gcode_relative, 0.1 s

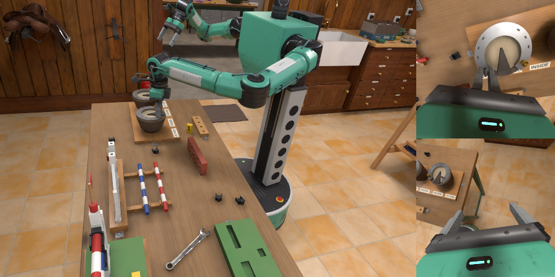R 456 -413 266, 56 12 -82, 20 -98 0, 110. L 678 105 120, 1 0 -100, -55 -83 0, 12. Base. Camera 1030 1105 698, -43 -72 -55, -88 46 9

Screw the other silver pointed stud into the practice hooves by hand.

T2 G91 G1 X0.0 Y0.0 Z0.0 A0.0 B0.0 C-0.7 S27.0
